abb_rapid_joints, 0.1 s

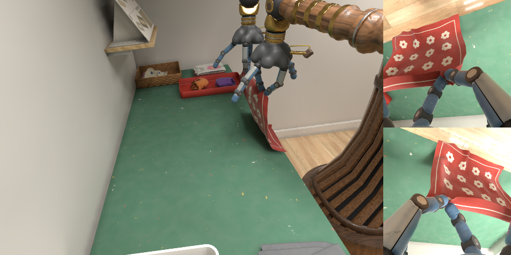R joints 43 93 -112 117 81 -62 10, 594 -124 254, 6 13 -99, 41 90 14, 0, tips 0 -11 179, 141 0 160, -1 8 176, -140 0 160. L joints 48 67 -94 118 66 -89 7, 587 108 254, 6 -12 -99, -46 88 -14, 0, tips 0 8 177, 139 0 161, 0 -12 179, -140 0 160. Torso joints 482. Base. Camera 867 926 644, 0 -85 -52, -99 7 -10
T_ROB_R: MoveAbsJ [43.4,92.7,-111.5,117.3,80.6,-61.7,9.8], vmax, fine, tool0;
T_ROB_R: g_MoveTo 0.0;
T_ROB_R: Set_thumb [0.0,-10.7,179.0];
T_ROB_R: Set_index [140.6,0.3,160.3];
T_ROB_R: Set_middle [-0.6,8.0,175.8];
T_ROB_R: Set_ring [-140.2,0.2,160.5];
T_ROB_L: MoveAbsJ [47.6,67.0,-94.3,118.1,66.5,-89.1,7.5], vmax, fine, tool0;
T_ROB_L: g_MoveTo 0.0;
T_ROB_L: Set_thumb [0.0,7.5,177.2];
T_ROB_L: Set_index [139.5,0.2,160.8];
T_ROB_L: Set_middle [0.3,-11.9,179.1];
T_ROB_L: Set_ring [-140.4,-0.1,160.4];
Set_torso [481.7];
Set_base [0.0,0.0,0.0];

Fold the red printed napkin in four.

T_ROB_R: MoveAbsJ [42.6,92.2,-112.2,115.1,80.6,-61.0,8.6], vmax, fine, tool0;
T_ROB_R: g_MoveTo 0.5;
T_ROB_R: Set_thumb [0.0,-5.5,176.3];
T_ROB_R: Set_index [140.5,0.3,160.4];
T_ROB_R: Set_middle [-0.4,-0.7,170.6];
T_ROB_R: Set_ring [-139.5,0.2,160.4];
T_ROB_L: MoveAbsJ [47.1,66.1,-94.1,116.0,65.6,-88.7,5.9], vmax, fine, tool0;
T_ROB_L: g_MoveTo 0.3;
T_ROB_L: Set_thumb [0.0,2.8,174.5];
T_ROB_L: Set_index [140.0,0.2,160.3];
T_ROB_L: Set_middle [0.3,-3.0,174.2];
T_ROB_L: Set_ring [-139.9,-0.1,160.0];
Set_torso [479.3];
Set_base [0.1,0.1,0.0];
